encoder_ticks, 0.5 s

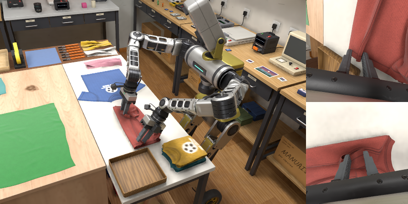R joints 101 27 -109 97 -96 70 -107, 497 -89 897, 25 0 -97, -1 -100 -1, 31. L joints 109 37 -125 116 -127 58 3, 502 148 893, 59 -1 -81, -81 2 -59, 25. Torso joints 367. Base. Camera 905 961 1767, -39 -71 -58, -89 45 5
3200,2357,813,3157,958,2848,828,31,3293,2472,623,3373,602,2711,2086,25,367,0,0,2048

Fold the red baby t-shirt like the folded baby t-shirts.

3227,2357,842,3136,1028,2897,786,31,3354,2484,634,3398,739,2725,2022,25,368,0,0,2048
